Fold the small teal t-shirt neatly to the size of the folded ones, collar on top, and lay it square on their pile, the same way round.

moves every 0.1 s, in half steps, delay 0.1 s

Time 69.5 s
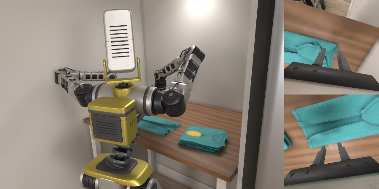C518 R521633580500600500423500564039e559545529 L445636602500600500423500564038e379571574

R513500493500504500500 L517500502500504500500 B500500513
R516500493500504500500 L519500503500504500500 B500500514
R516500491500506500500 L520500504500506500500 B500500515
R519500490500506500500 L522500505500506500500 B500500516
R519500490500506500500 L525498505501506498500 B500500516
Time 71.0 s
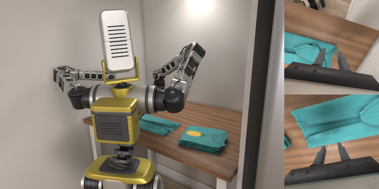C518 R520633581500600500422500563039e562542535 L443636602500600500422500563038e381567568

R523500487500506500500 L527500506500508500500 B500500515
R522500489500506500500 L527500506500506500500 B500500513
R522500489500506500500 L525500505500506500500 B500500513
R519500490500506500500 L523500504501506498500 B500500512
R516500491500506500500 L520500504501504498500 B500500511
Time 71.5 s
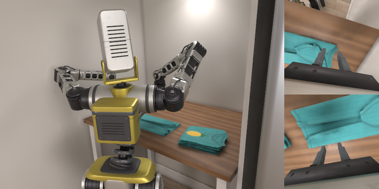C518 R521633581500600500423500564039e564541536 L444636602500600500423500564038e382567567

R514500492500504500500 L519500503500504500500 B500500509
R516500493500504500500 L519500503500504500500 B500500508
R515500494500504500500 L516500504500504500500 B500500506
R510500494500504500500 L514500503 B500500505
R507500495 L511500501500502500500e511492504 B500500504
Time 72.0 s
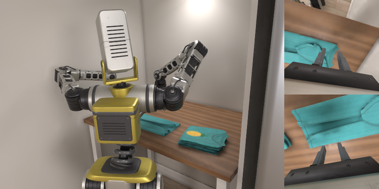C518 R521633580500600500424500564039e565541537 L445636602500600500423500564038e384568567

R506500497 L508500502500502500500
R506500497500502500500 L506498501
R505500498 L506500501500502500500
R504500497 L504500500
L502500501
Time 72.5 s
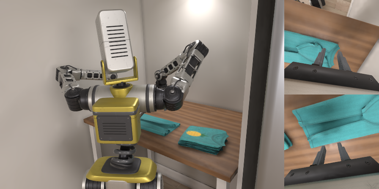C518 R523633580500600500424500565039e566540536 L447636602500600500424500565038e385567567

R500500500
hold
hold
R500500500
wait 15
R501500503 L501500503 B499500500
R501500510 L501500510 B496500500
R502500517 L503500515 B492500500
R503500520 L503500520 B489500500
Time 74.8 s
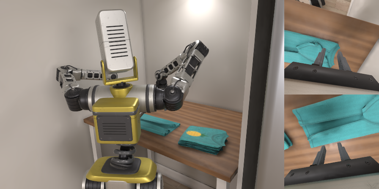C518 R523633580500600500424500565039e565541535 L447636603500600500424500565038e386567566

R504500523 L503500524 B487500500
R504500525 L503500527 B487500500
R504500525 L504500525 B487500500
R503500524 L504500523 B488500500
R503500520 L504500518 B490500500
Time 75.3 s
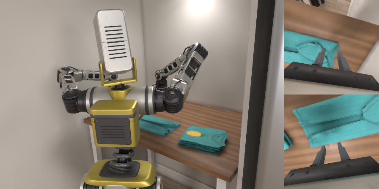C518 R523633580500600500424500565039e563544531 L447636602500600500424500565038e388568562

R502500513 L502500513 B493500500
R501500507 L501500507
R501500503 L503500504
R503500499 B500500502
L504500502 B500500504
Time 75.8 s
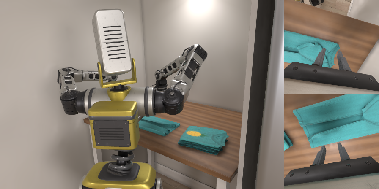C518 R523633580500600500424500565039e563544530 L447636602500600500424500565038e389568560

R504500497500502500500 L504500500500502500500 B500500506
R506500497 L508500502 B500500508
R509500496500502500500 L511500501500502500500 B500500510
R512500495500504500500 L513500501500504500500 B500500511
R516500493500504500500 L517500502500504500500 B500500513
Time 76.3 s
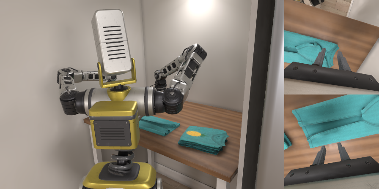C518 R521633581500600500423500564039e562544532 L445636602500600500424500564038e389569559

R518500492500504500500 L520500504500504500500 B500500515
R519500490500506500500 L523500504500506500500 B500500516
R522500489500506500500 L527500506500506500500 B500500517
R525500488500506500500 L531500506500506500500e527496508 B500500519
R526500487500508500500 L531500506500506500500 B500500520
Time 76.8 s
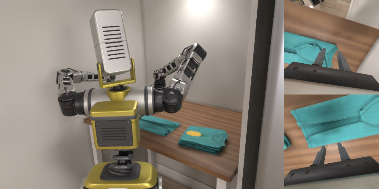C518 R520633581500600500423499563039e563543534 L444636602500600500423500564038e389569556

R528500486500508500500 L533500507500508500500 B500500521
R530500487500508500500 L536500506500508500500 B500500522
R531500485500508500500 L538500505500508500500 B500500523
R532500483500508500500e529506480 L540500506500508500500 B500500523
R535500483498510499500e537512479 L542500507500510500500 B500500524
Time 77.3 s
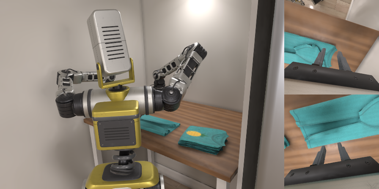C518 R519633582499600501422499563039e565544537 L443636601500600499422500563038e391570552

R537500482498510499500e542518478 L544500508501510498500 B500500524
R535500483500510500500e541518475 L544500508501510498500 B500500524
R536500481500510500500e541518475 L544500508502510501500 B500500524
R537500482500510500500e541520475 L544500508502510501500 B500500524
R536500484500508500500e540522474 L545500509500510500500 B500500524
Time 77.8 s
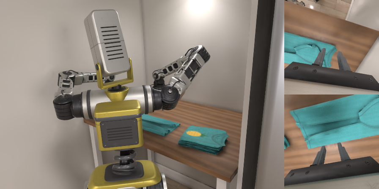C518 R519633581499600500422499563039e570549539 L443636601500600500422500563038e394571549

R535500483500510500500e538524473 L544500508500510500500 B500500523
R536500481501510498500e538524473 L544500508500510500500 B500500523
R536500484500510500500e539524471 L542500507500508500500 B500500522
R534500484500508500500e533522473 L541500509500508500500 B500500521
R534502484498508499500e532526474 L541500509500508500500 B500500520
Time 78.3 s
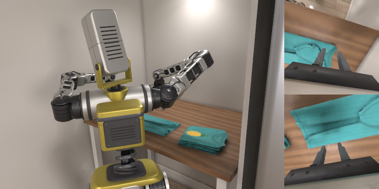C518 R520633581499600501422499563039e575555540 L443636602500600499422500563038e399573545

R532500483498508499500e532528474 L539500508500508500500 B500500519
R531500485500508500500 L536500506500508500500 B500500517
R528500486500508500500 L534500505500508500500 B500500516
R527500485500508500500 L533500507502508501500 B500500514
R523500487500506500500 L529500505502508501500 B500500513
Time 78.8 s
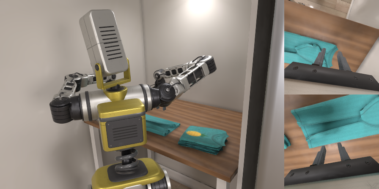C518 R521633581499600500423499564039e579562540 L445636602500600499423500564038e405574542

R522500489501506498500 L528500504501506498500 B500500511
R519500490500506500500 L523500504501504498500 B500500510
R518500492500504500500 L520500504500504500500 B500500508
R516502493498504499500 L519500503500504500500 B500500505
R513500493 L514500503500504500500 B500500503
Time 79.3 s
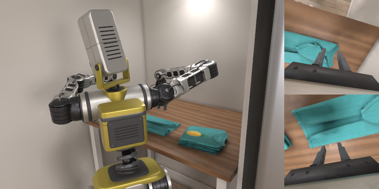C518 R523633580500600500424500565039e581567539 L447636602500600500424500565038e409576541

R509500496500502500500 L511500501
R506500497 L509500500
R504500497500502500500 L506500501500502500500
R503500499 L504500502
hold
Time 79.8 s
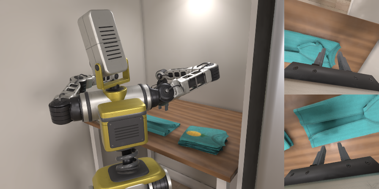C518 R524633579500600500425500566039e583569538 L449636603500600500425500566038e411576541

R503500499
hold
R500500500
hold
L500500500
hold
R479500521e478478527
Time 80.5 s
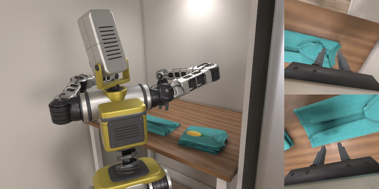C518 R524633579500600500425500566039e583570538 L449636603500600500425500566038e411576541

R450500550e450458562 L498502499
R429502566e433466580 L496504498501500498500
R428502565e432492577 L496506498
R430502562e436506567 L498504499
R433504559502500501503e439508558 L498506499500498500503
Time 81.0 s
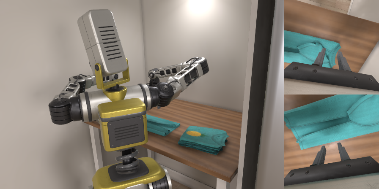C518 R509634593500600500425500566039e567564556 L448636602501600500425500567038e409576541

R437504557 L496506498
R442504555 L496506498503500499500
R446504552 L498508499503500499500
R448506549500498500500 L498508499
R451508544 L498510499
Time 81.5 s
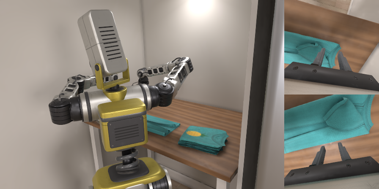C518 R492635609500600500425500566042e549565568 L448638602501600502425500566041e407577541

R453508540 L498510499501498498500
R456506538 L498510499
R459508537 L500508500
R463510534 L501510498
R467510530 L500510500
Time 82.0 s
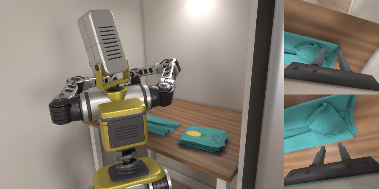C518 R480637619500600499424501565042e534568573 L447641602502600502424500565041e406578541

R469512527 L500510500
R469516527 L502512501
R471522523 L500514500
R475526520 L500516500
R479526518 L498516499499500502500
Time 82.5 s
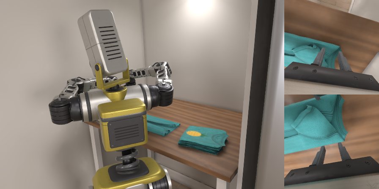C518 R472642625500600500424500565042e522573576 L447645602502600502424500565041e406580541

R484526512 L500516500
R492524507 L500516500
R498520504 L500516500
R500518500 L500516500
R500518500 L500514500
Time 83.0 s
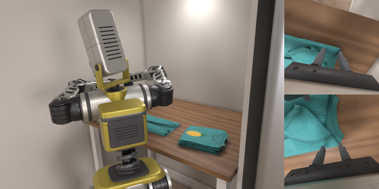C518 R470649627500600500424500565042e518577576 L447649602501600502424500565041e407583541

R500516500 L500514500
R500516500 L500514500
R500514500 L500514500
R500512500 L500512500
R500510500 L500510500
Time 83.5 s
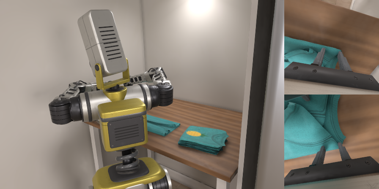C518 R470652627500600500424500565042e518579576 L447652602501600502424500565041e408585541

R500510500 L500508500
R500508500 L500508500
R500508500 L500508500
R502508501 L500508500
R502508501 L500508500
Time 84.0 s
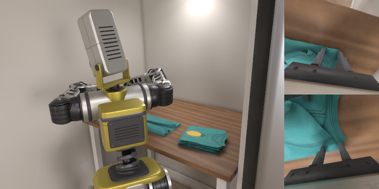C518 R470654627500600500424500565042e517580576 L447654602501600502424500565041e408586541

hold
R500506500 L500506500
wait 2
R504506497500500500496 L502506496499500502496
R505506496500500500491 L505506496499500502492
R506506497 L506506497
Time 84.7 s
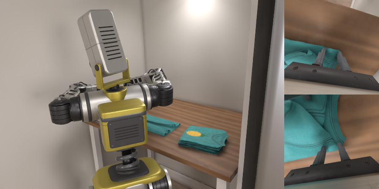C518 R470655626500600500424500565033e518580576 L448655601501600502424500565033e408586541

R505506496500500500497 L505506496500500500496
R506506494 L506506494
R505506496500500500495 L505506496500500500496
R505506496 L506506497
R506506497497500501496 L505506496498500499495
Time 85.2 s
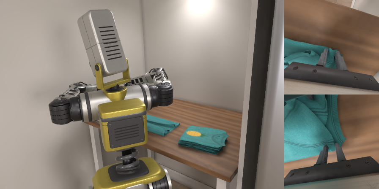C518 R471655626500600501424500565025e520579576 L449655600501600502424499565026e408586541

L506506494
R504506497500500500496 L505506496500500500496
R505506496 L505506496
R505506496500500500495 L504506497500500500496e504494502
hold
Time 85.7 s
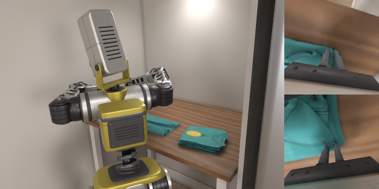C518 R472655625500600501424499565013e521579576 L450655599501600502424499565013e408585541

R504506497 L502506496498500499497
hold
hold
R503506499498500499496 L501506498499500502497
hold
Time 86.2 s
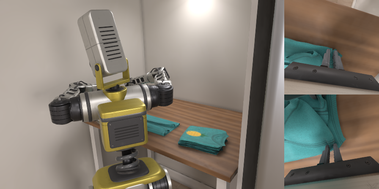C518 R472655625500600500424500565009e522579576 L450655599501600502424499565008e408585541

R503506499 L503506499
R503506499498500499497 L503506499498500499497
R504506497
L502506496500500500503
hold
